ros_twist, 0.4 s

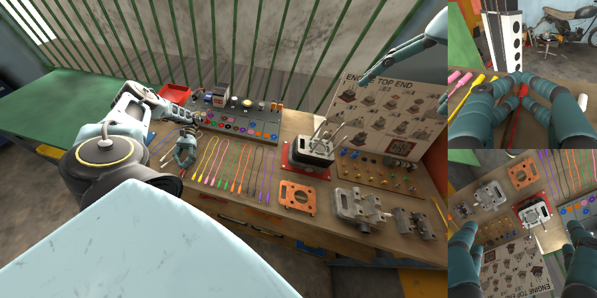R 547 -26 1228, 0 0 -100, 0 100 0, 112, tips 19 -66 131, 19 66 131, -19 66 131, -19 -66 131. L 226 395 847, -78 -58 -26, -60 80 -1, 0, tips 19 4 132, 19 -6 132, -19 -11 130, -19 6 130. Base. Head 43 54. Camera 107 50 1400, 43 40 -81, 68 -74 0

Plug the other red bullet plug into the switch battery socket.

right_twist: {linear: {x: 0.001, y: 0.002, z: 0.000}, angular: {x: 0.00, y: 0.00, z: 0.00}}
right_gripper: {position: 0.112}
right_thumb: {thumb_x: 0.000, thumb_y: 0.000, thumb_z: 0.000}
right_index: {index_x: 0.000, index_y: 0.000, index_z: 0.000}
right_middle: {middle_x: 0.000, middle_y: 0.000, middle_z: 0.000}
right_ring: {ring_x: 0.000, ring_y: 0.000, ring_z: 0.000}
left_twist: {linear: {x: 0.017, y: 0.001, z: 0.061}, angular: {x: 0.06, y: -0.08, z: -0.01}}
left_gripper: {position: 0.000}
left_thumb: {thumb_x: 0.000, thumb_y: 0.002, thumb_z: 0.003}
left_index: {index_x: 0.000, index_y: -0.007, index_z: 0.005}
left_middle: {middle_x: 0.000, middle_y: -0.007, middle_z: 0.003}
left_ring: {ring_x: 0.000, ring_y: 0.006, ring_z: 0.004}
cmd_vel: {linear: {x: 0.000, y: 0.000}, angular: {z: 0.000}}
head: {pan: 0.00, tilt: 0.00}
